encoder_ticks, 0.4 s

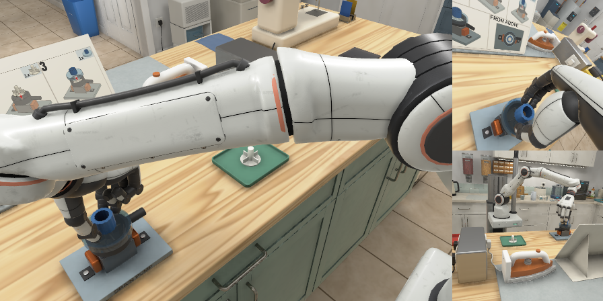R joints -44 35 68 -68 100 73, 625 357 131, 1 1 -100, 60 -80 0, 45, tips 21 33 176, 33 99 178, 9 99 178, -14 57 94, -30 55 85. Torso joints 491. Base. Camera 176 494 617, 54 -55 -64, -72 -69 -2
1549,2452,2816,1276,3190,2877,45,21,33,176,33,99,178,9,99,178,-14,57,94,-30,55,85,491,0,0,2048

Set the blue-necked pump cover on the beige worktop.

1550,2512,2723,1229,3325,2880,27,22,45,177,34,92,178,9,96,178,-15,57,94,-30,55,85,491,0,0,2048
